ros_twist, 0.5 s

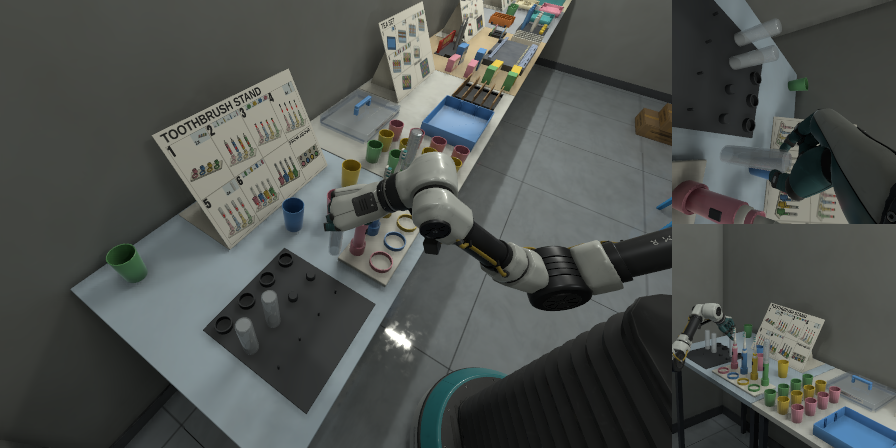R 637 -296 155, 27 -51 -82, 89 46 0, 13, tips 15 27 124, 15 67 125, 6 44 64, -10 42 57, -22 41 51. Base. Camera 656 128 643, -2 -65 -76, -100 -6 8

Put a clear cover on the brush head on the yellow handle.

twist: {linear: {x: -0.033, y: -0.124, z: 0.187}, angular: {x: 0.00, y: 0.00, z: 0.02}}
gripper: {position: 0.000}
thumb: {thumb_x: 0.000, thumb_y: 0.000, thumb_z: 0.000}
index: {index_x: 0.000, index_y: 0.000, index_z: 0.000}
middle: {middle_x: 0.000, middle_y: 0.002, middle_z: -0.001}
ring: {ring_x: 0.000, ring_y: 0.000, ring_z: 0.000}
little: {little_x: 0.000, little_y: 0.000, little_z: 0.000}
cmd_vel: {linear: {x: 0.000, y: 0.000}, angular: {z: 0.000}}
